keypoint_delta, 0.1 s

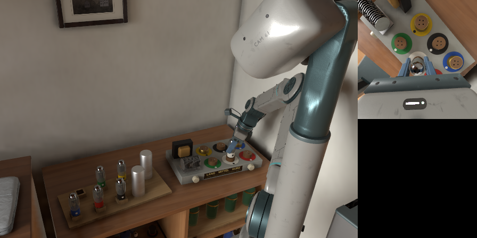R 248 819 1196, -34 93 11, 29 -1 96, 35. Base. Camera 921, 2 50 87, 100 -3 0

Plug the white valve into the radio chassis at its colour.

R500511501510500530490501466 B500500500
